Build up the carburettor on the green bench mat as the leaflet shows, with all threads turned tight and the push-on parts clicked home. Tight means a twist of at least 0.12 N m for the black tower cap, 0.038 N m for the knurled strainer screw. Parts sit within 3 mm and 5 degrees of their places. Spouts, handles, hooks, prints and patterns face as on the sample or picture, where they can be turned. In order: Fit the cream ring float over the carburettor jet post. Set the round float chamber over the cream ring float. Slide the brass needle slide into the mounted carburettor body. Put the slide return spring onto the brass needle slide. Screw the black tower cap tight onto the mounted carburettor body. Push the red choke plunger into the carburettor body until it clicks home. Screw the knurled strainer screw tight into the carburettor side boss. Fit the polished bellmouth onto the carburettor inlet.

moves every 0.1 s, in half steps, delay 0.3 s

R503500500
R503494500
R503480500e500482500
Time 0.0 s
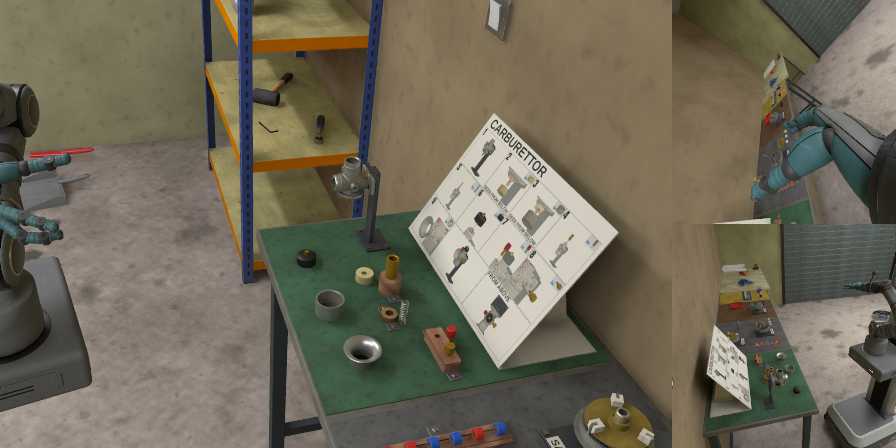C534 R424616428600496507508541409081t513490603i518589604m503590605e371637522

R501462499e500462500
R503446497e500446500
R503440497e499442499
R503444500e500446500
R503458500e500456503
hold
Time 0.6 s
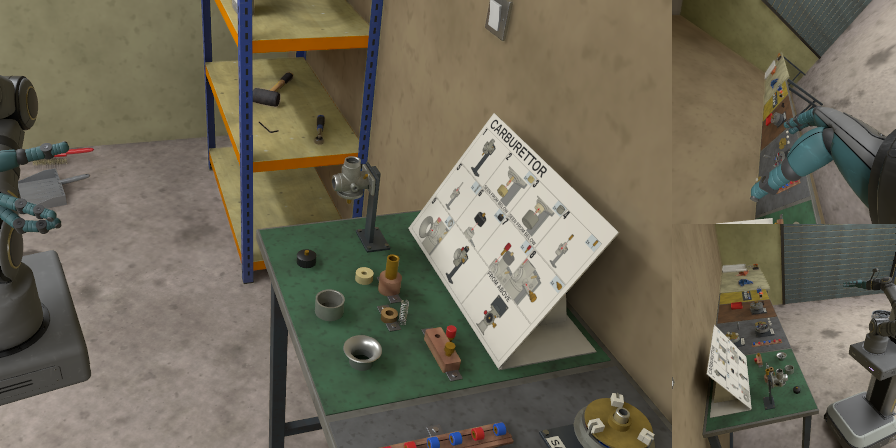C534 R424610428600496507508541409081t513490603i518589604m503590605e371632522

hold
hold
hold
hold
hold
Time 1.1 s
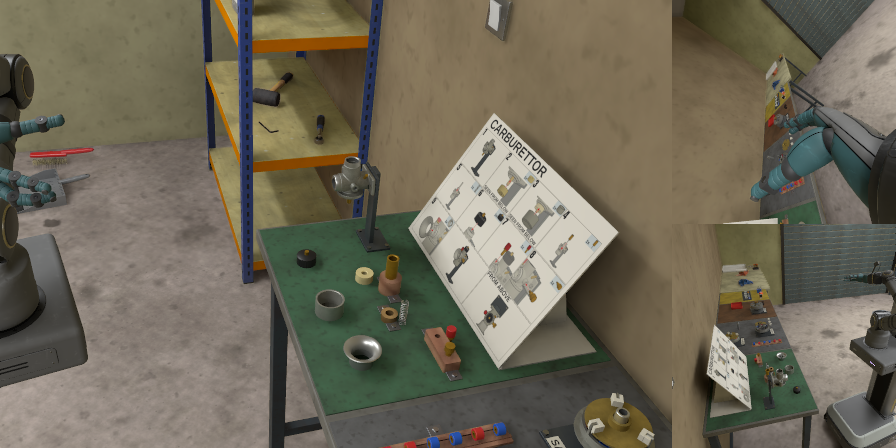C534 R424603428600496507508541409081t513490603i518589604m503590605e371624522

B505497497
B515491492
B528483485
B539476479
B548470474
B554466470
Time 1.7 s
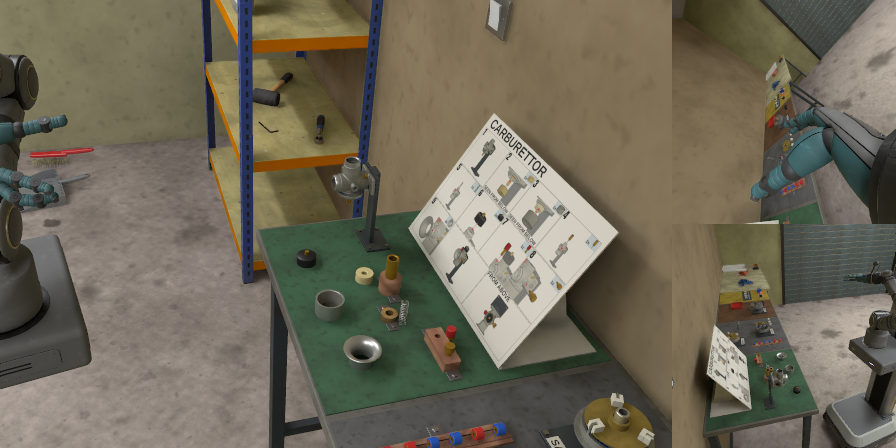C534 R426602427600496506507541409081t513490603i518589604m503590605e374624522

B556464469
B555465470
B550468472
B543473476
B532480482
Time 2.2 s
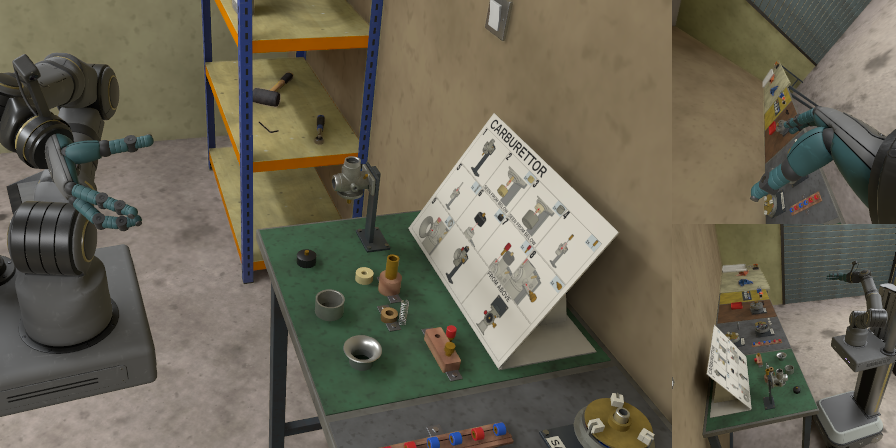C534 R453603417600496497498541409081t513490603i518589604m503590605e407624518

B520488489
hold
hold
hold
hold
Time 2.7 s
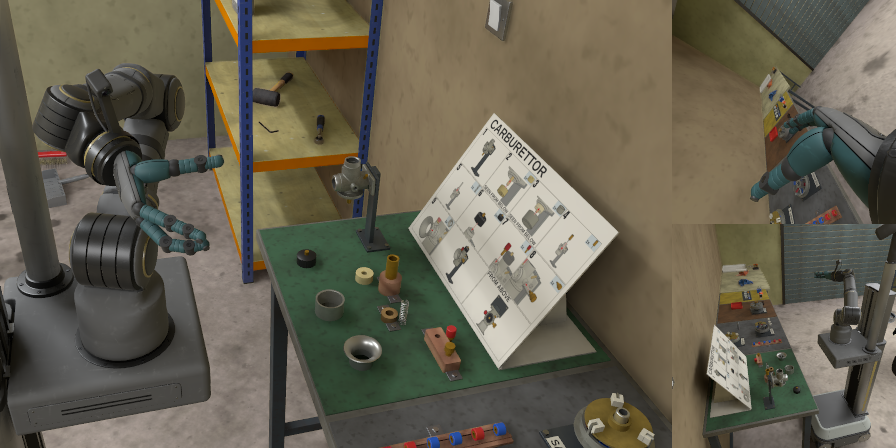C534 R471603409599496490492541409081t513490603i518589604m503590605e433624511

hold
hold
hold
hold
R506504500499498504500
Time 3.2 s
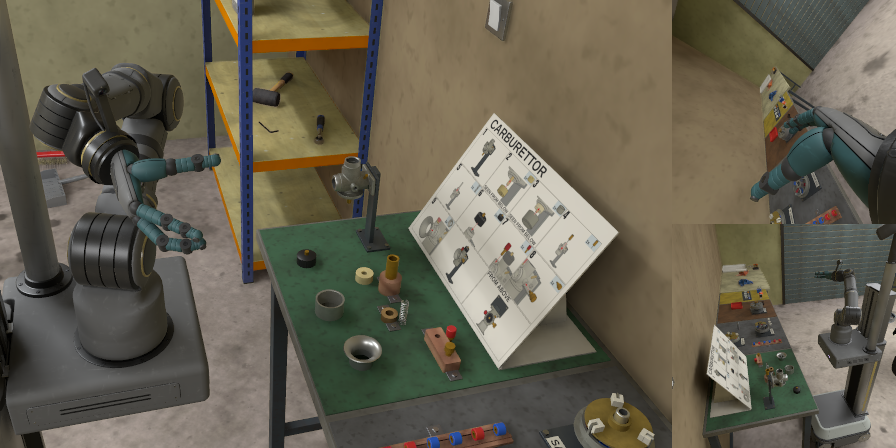C534 R470603409599496490492541409081t513490603i518589604m503590605e434624511

R513512501500492511500
R523524502499484521500
R533536507498476531500
R544550512494464544500e459462477
R550562520491454552500e449452467
R554576530487440562500e441444454
R553586540486426570500e441436443
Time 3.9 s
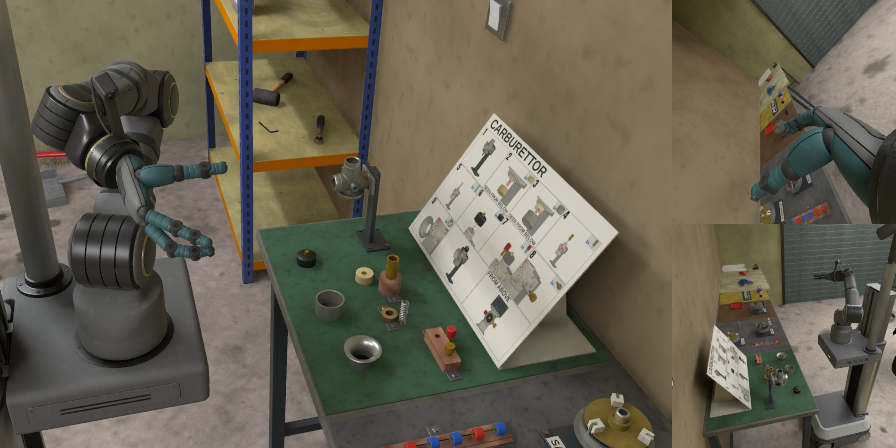C534 R473606410600506497495540408081t513490603i518589604m503590605e432622510

R552598553480412575500e444434429
R542604566473396580500e446432415
R528608572466380578500e452434406
R511606572460368576500e460440400
R494600564454358570500e469448397
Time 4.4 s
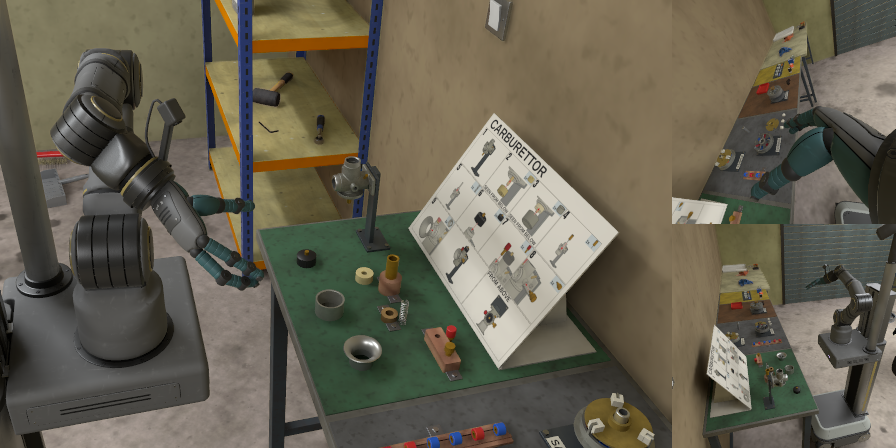C534 R482623418580549535520534408081t513490603i518589604m503590605e420610500

R482590553450348563500e477458400
R477580539449340556500e484466404
R476570524448334550500e493472410
R482558513448330547500e500478417
R494546503448324545500e507480424
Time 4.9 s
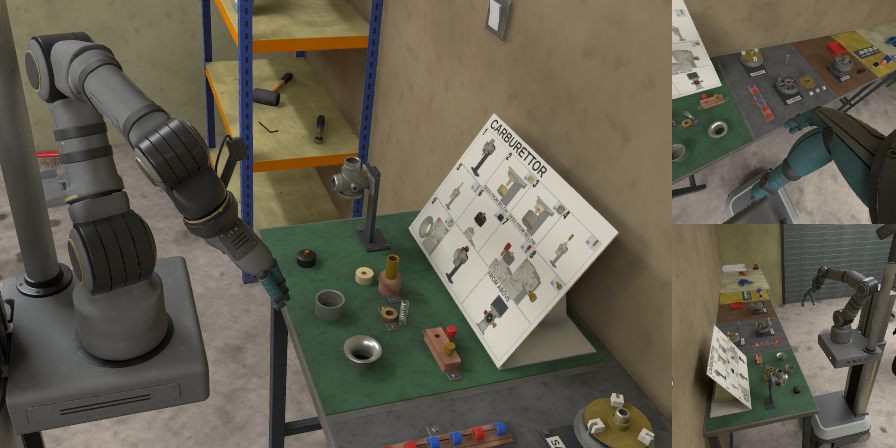C534 R481646433493586550575537446081t513490603i518589604m503590605e412598480

R511534497450320546500e517482430
R531524497450316546500e529484436
R552512501450314549500e537486444
R572502514448314550500e542488454
R591494533446316553500e549492467
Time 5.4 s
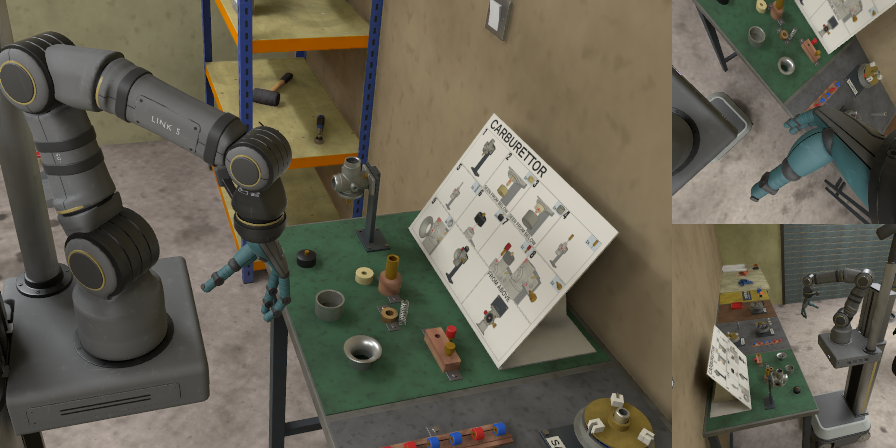C534 R476658433446578468572563531081t513490603i518589604m503590605e412593463

R601488556441320555500e552494478
R607484582437326553500e552496489
R604482609433334552500e548496499
R595482631429342548500e545498511
R582484651426350542500e540498516
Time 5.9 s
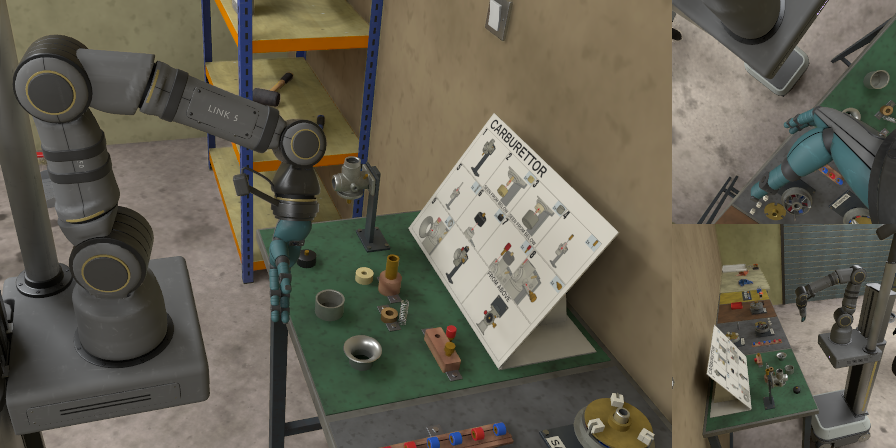C534 R493658435517541411480590538081t513490603i518589604m503590605e421591454

R563486664426360537500e534500522
R542488672426372531500
R522490672425384525500
R504492668427394518500
R490496657432406512500
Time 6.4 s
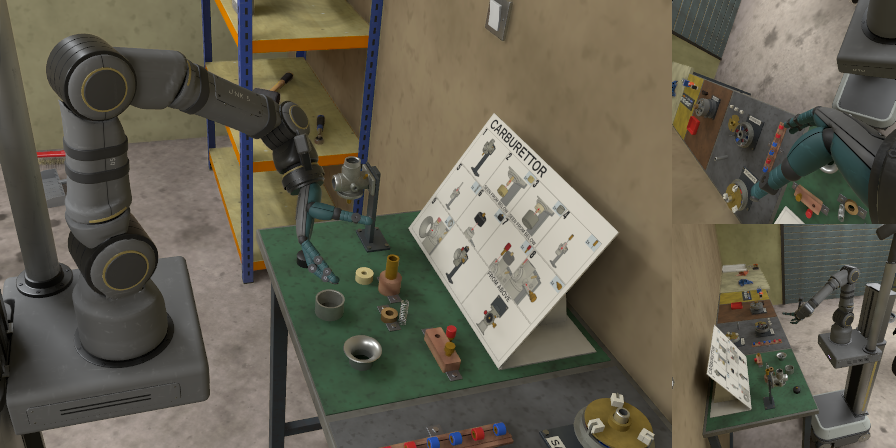C534 R515654464589525461456572446081t513490603i518589604m503590605e431590456

R478498643439416508500
R472500623446430504500
R469500604455440501500
R472502581463452498500
R477502561473464499500
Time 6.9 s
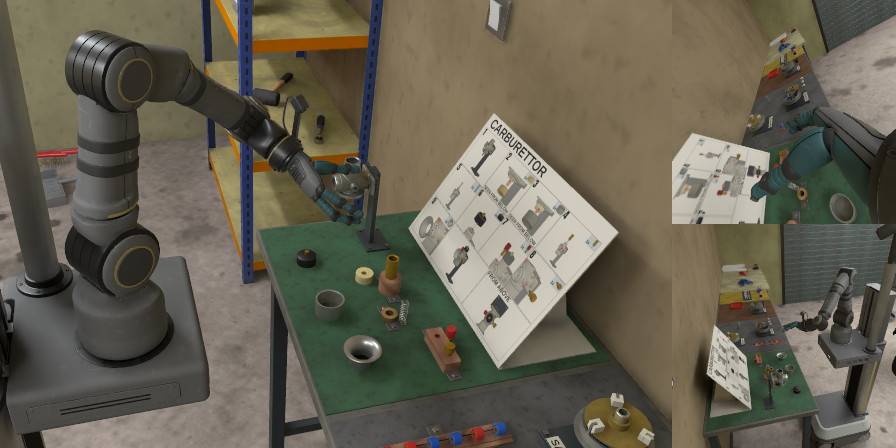C534 R516653500593533518509527404081t513490603i518589604m503590605e434591462

R485502538482478499500
R493500521490488499500
hold
hold
hold
